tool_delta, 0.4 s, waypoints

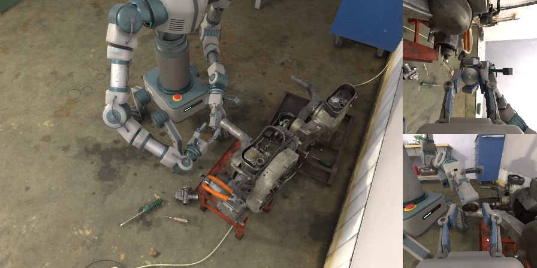R 42 1082 795, 52 7 85, 86 0 -52, 51. L 54 1074 813, -12 31 -94, -18 -94 -28, 37. Base. Camera 1575, 0 81 58, 100 0 0

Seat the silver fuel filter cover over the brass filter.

R496499482501496499493 L504502500503500501494 B500500500
